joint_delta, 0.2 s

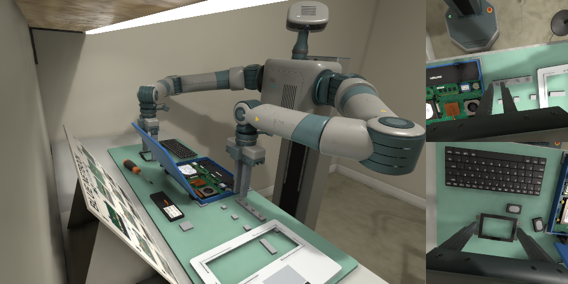R joints 76 48 -80 101 -100 90 54, 610 -289 29, 0 0 -100, 2 100 0, 114. L joints 80 45 -87 126 82 -91 81, 482 191 52, 0 0 -100, 0 100 0, 20. Torso joints 670. Base. Camera 955 700 462, -54 -77 -34, -83 55 6

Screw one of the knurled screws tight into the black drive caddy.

R495501499500495495500500 B500500500
